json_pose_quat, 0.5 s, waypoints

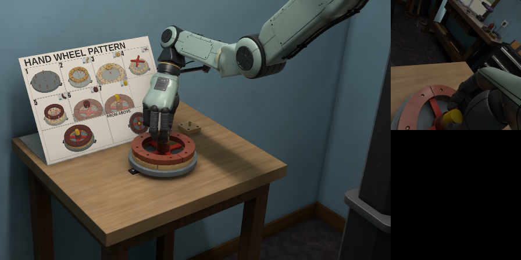R 587 147 91, 0 0 -100, -65 76 0, 19, tips 19 36 148, 31 73 149, 8 74 149, -14 48 76. Base. Camera -702 858 854, 75 -48 -45, -51 -86 6
{"arm": {"position": [0.587, 0.147, 0.091], "rotation": [0.002, 0.348, -0.937, 0.002], "gripper": 0.019, "thumb": [0.019, 0.036, 0.148], "index": [0.031, 0.073, 0.149], "middle": [0.008, 0.074, 0.149], "ring": [-0.014, 0.048, 0.076]}, "base": [0.000, 0.000, 0.000]}

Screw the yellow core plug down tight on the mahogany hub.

{"arm": {"position": [0.586, 0.147, 0.091], "rotation": [-0.002, -0.078, -0.997, 0.000], "gripper": 0.003, "thumb": [0.022, 0.065, 0.138], "index": [0.029, 0.060, 0.145], "middle": [0.007, 0.060, 0.143], "ring": [-0.014, 0.049, 0.071]}}
